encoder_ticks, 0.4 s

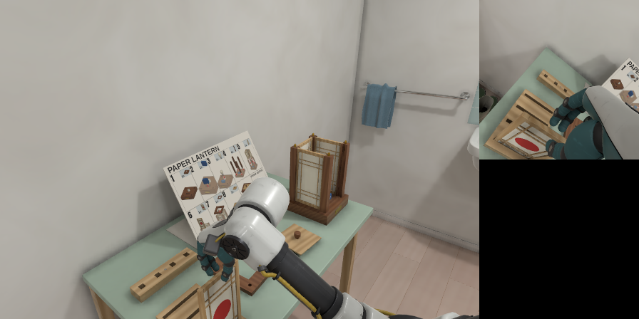R joints 30 6 101 -6 -95 15, 549 -295 231, 0 0 -100, 94 -33 0, 18, tips 15 30 125, 24 63 125, 6 63 126, -10 40 66, -21 39 59. Torso joints 420. Base. Camera 311 144 714, 34 -84 -43, -93 -36 -4
2395,2112,3193,1978,962,2223,18,15,30,125,24,63,125,6,63,126,-10,40,66,-21,39,59,420,0,0,2048

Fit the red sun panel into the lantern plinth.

2389,2112,3189,1979,973,2225,2,15,38,125,24,55,125,6,54,126,-10,40,65,-21,39,59,420,0,0,2048
